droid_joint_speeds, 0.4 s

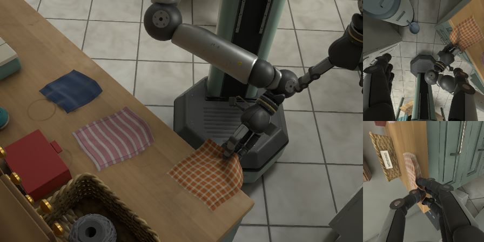R joints 45 20 -84 90 -21 -107 -45, 572 -137 817, 62 -59 -52, -36 37 -86, 0, tips 0 -6 146, 23 -3 145, 0 10 149, -23 -3 145. L joints 123 11 -119 89 -69 33 -105, 558 54 1080, 0 0 -100, 0 -100 0, 126, tips 0 76 145, 23 -74 147, 0 -74 147, -23 -74 147. Torso joints 757. Camera 1133 -310 1740, -58 4 -81, 0 100 5

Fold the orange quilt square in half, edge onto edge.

[-0.48, 0.04, 1.07, 0.34, 0.00, 0.10, -0.82, 1.00, 0.000, 0.000, 0.000, 0.000, 0.000, 0.000, 0.000, 0.000, 0.000, 0.000, 0.000, 0.000, 0.00, 0.00, 0.00, 0.00, 0.00, 0.00, 0.00, 0.00, 0.000, 0.000, 0.000, 0.000, 0.000, 0.000, 0.000, 0.000, 0.000, 0.000, 0.000, 0.000, 0.000]
